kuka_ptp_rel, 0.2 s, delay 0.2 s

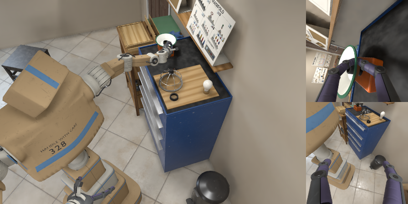R joints 82 40 -62 110 -70 31 151, 315 -72 266, -24 73 -64, 94 34 4, 126, tips 0 -74 146, 0 74 147. L joints -36 55 42 48 9 -42 108, -13 982 111, -27 90 -35, 53 -16 -83, 0, tips 0 5 145, 0 -8 146. Torso joints 655. Base. Camera 714 -171 1227, -38 47 -79, 80 60 -3

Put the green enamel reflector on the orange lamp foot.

L: GRIP(6.6)
L: SET_thumb({thumb_x 0.0, thumb_y 6.6, thumb_z 0.7})
L: SET_index({index_x 0.0, index_y -6.5, index_z 0.9})
